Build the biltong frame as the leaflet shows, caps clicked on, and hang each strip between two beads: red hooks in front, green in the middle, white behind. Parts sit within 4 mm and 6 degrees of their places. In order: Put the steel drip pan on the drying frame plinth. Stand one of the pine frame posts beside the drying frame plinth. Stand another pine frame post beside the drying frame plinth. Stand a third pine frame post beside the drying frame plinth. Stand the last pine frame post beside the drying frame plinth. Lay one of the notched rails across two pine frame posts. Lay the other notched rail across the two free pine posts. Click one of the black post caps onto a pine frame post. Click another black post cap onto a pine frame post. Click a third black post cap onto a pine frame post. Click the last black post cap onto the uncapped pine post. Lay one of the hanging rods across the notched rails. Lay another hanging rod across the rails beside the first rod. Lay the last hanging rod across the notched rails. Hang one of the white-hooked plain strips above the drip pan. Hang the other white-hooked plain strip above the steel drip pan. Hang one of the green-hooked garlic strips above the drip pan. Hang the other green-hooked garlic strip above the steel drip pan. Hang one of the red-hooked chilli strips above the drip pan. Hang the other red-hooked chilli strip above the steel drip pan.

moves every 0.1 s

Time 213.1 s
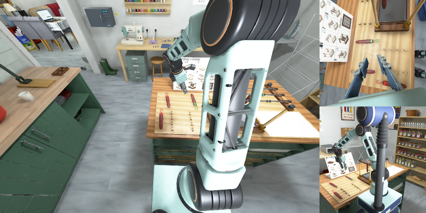C550 R542620389536591519534506406035e533511303

R538546503483477507500
R538547503485477508500e542524528
R537547504488477510500
R538547504491478511500
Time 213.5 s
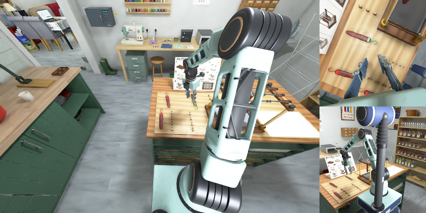C550 R559641391520598507564492424038e550521315

R537546504493479511500
R532541504495481510500
R526533503496483509500
R517523502498488507500
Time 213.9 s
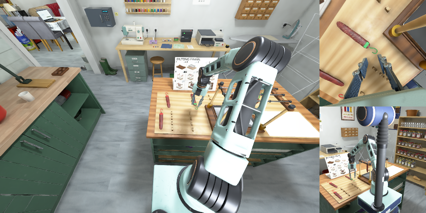C550 R573659393504600500584497446038e569536322

R510514502500493504500
R504506501500496501500
hold
R500500500500500500500
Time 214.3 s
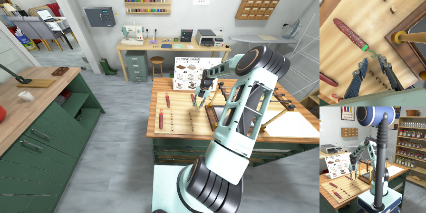C550 R576663393500600500588500452038e574541323

hold
hold
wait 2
R501502499
R502505499
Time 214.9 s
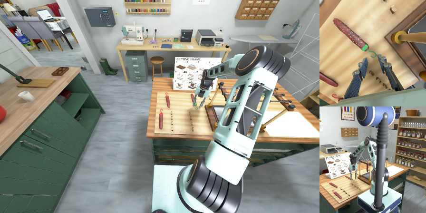C550 R576663393500600500588500452038e574541323

R503510499500501500500
R503513500
R502514500
R500512500
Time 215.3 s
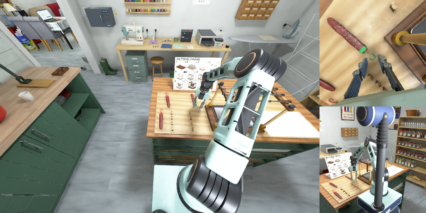C550 R577668393500600500587500451038e574544324

R500508500
R500504500
hold
hold
